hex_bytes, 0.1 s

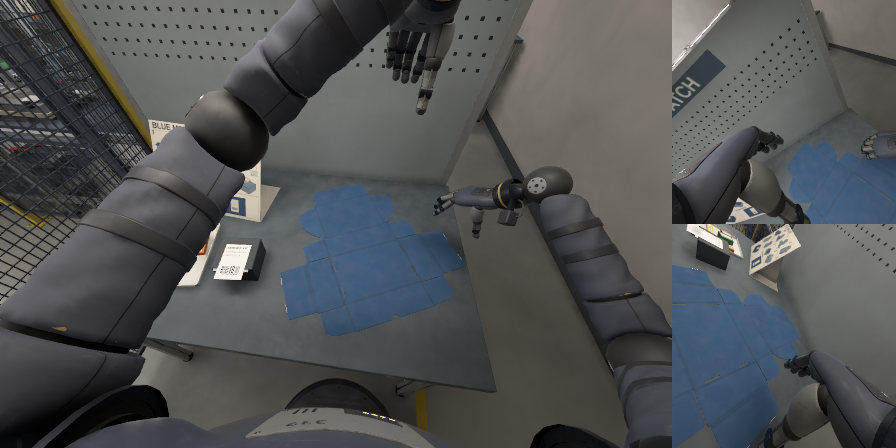R 328 507 416, 4 100 3, -71 0 71, 96, tips 15 -12 123, 21 106 124, 4 106 125, -13 107 122, -28 104 102. L 132 165 418, 0 100 0, -8 0 -100, 96, tips 15 12 123, 21 -106 124, 4 -106 125, -13 -107 122, -28 -104 102. Base. Head 4 51. Camera 679, 0 78 63, 100 0 0

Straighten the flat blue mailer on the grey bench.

86287D8858158147B0000800800800800800800800800800800800800800800800800800800800800800000800800800800800800800800800800800800800800800800800800800800
